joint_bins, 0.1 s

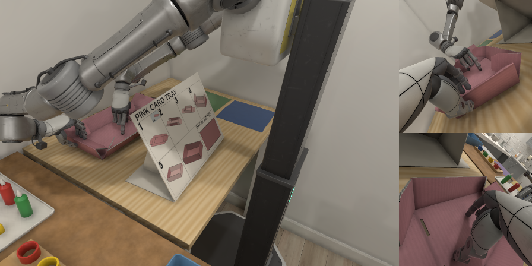R joints 54 5 -83 28 -61 59 71, 542 87 18, 0 1 -100, -52 85 1, 54, tips 11 2 134, 16 97 136, 7 47 79, -11 44 70. L joints 33 42 -40 50 126 -75 -108, 566 298 47, 0 -44 -90, -1 90 -44, 24, tips 15 -32 134, 25 -71 135, 6 -72 135, -11 -72 131. Torso joints 940. Base. Camera -196 785 630, 40 -74 -54, -86 -51 7

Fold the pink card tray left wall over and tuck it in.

128 128 128 128 128 128 128 137 128 128 128 128 128 128 128 128 128 128 128 128 128 128 129 128 129 127 128 67 128 127 128 128 130 128 128 131 128 128 131 128 128 128 128 128
